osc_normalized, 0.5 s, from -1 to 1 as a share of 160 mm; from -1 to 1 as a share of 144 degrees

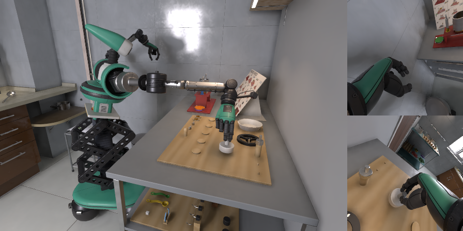R 390 -772 78, -3 -4 -100, -70 -71 5, 11, tips 15 34 124, 24 59 125, 6 61 125, -10 42 56, -22 42 51. L 468 239 329, 6 0 -100, -100 0 -6, 28, tips 16 -25 124, 24 -68 126, 6 -68 125, -10 -40 66, -22 -39 59. Base. Camera -146 -1323 447, 42 84 -35, 89 -45 0

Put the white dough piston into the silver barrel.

[0.210, 0.412, 0.334, 0.000, -0.001, 0.065, 1.00, 0.003, 0.028, -0.007, -0.002, -0.017, -0.005, 0.000, -0.011, -0.005, 0.000, 0.000, 0.000, 0.000, 0.000, 0.000, 0.000, 0.000, 0.000, 0.000, 0.000, 0.000, 0.41, 0.000, 0.000, 0.000, 0.000, 0.000, 0.000, 0.000, 0.000, 0.000, 0.000, 0.000, 0.000, 0.000, 0.000, 0.000, 0.000, 0.000, 0.000]
